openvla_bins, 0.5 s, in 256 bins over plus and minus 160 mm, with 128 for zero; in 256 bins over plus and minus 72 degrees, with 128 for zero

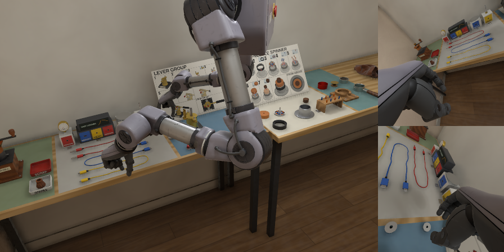R -111 -59 1659, 10 84 53, -96 -4 26, 35, tips 15 22 124, 23 71 125, 5 72 125, -11 40 66, -27 38 59. L -212 144 1041, 7 86 51, 78 27 -56, 14, tips 15 -26 124, 22 -66 126, 5 -44 74, -11 -40 66, -27 -38 59. Base. Camera 1669, -8 -86 -51

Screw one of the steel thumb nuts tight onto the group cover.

119 150 146 125 120 125 93 128 128 128 128 128 128 128 128 128 128 128 128 128 128 128 128 128 128 128 128 128 37 128 128 128 128 128 128 128 128 128 128 128 128 128 128 128 128 128 128
